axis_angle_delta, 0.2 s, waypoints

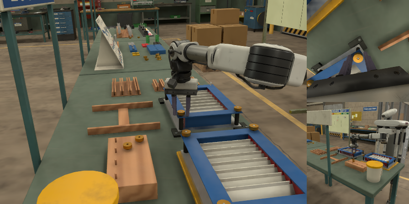R 686 -216 82, 0 0 -100, 94 -34 0, 35. Base. Camera 897 719 488, -11 -93 -36, -99 13 -3

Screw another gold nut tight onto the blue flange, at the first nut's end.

position: 0.0 -0.1 0.0; rotation: 0.03 0.01 1.00 18.5; gripper: 0.0
base: 0.0 0.0 0.0
